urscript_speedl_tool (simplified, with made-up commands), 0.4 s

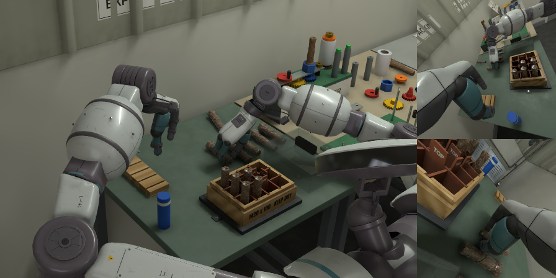R 97 1104 1588, -17 97 19, -80 -2 -60, 14, tips 21 33 153, 23 81 155, 9 54 93. L -87 873 1318, -1 100 0, -37 0 -93, 34, tips 21 -20 153, 21 -95 155, 9 -54 93. Base. Camera 1126, 2 55 84, 100 -3 0

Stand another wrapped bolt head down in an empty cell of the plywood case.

right: speedl(in_tool([0.000, 0.000, 0.003, 0.00, 0.01, 0.00]), a=5)
right: rq_move(255)
right: set_thumb([0.000, 0.005, 0.000])
right: set_index([0.001, -0.017, -0.001])
right: set_middle([0.000, 0.000, 0.000])
left: speedl(in_tool([0.000, 0.000, 0.000, 0.00, 0.00, 0.00]), a=5)
left: rq_move(182)
left: set_thumb([0.000, 0.000, 0.000])
left: set_index([0.000, 0.000, 0.000])
left: set_middle([0.000, 0.000, 0.000])
set_base([0.000, 0.000, 0.000])
